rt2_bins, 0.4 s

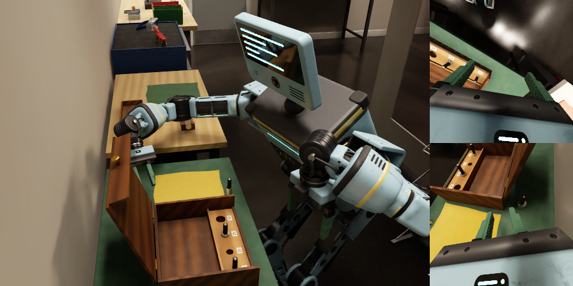R 615 -152 116, 3 78 -63, 100 2 8, 34. L 362 319 212, 0 0 -100, 0 100 0, 110. Base. Camera 932 839 871, -43 -74 -51, -86 50 0

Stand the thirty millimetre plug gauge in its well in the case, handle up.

0 170 143 111 147 144 96 175 128 128 128 128 128 128 0 128 128 128
